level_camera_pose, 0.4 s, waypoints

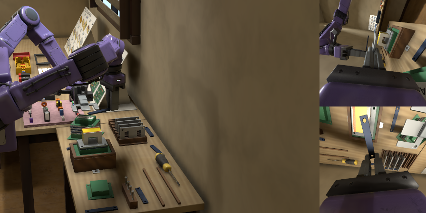R -156 630 1701, 1 100 0, -57 0 82, 15. L -270 663 1790, 28 0 -96, 0 100 0, 5. Base. Camera 1591, 1 35 94, 100 -2 0
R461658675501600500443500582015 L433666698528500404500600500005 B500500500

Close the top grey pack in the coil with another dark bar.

R456674674500600500472500596000 L433666698528500404500600500000
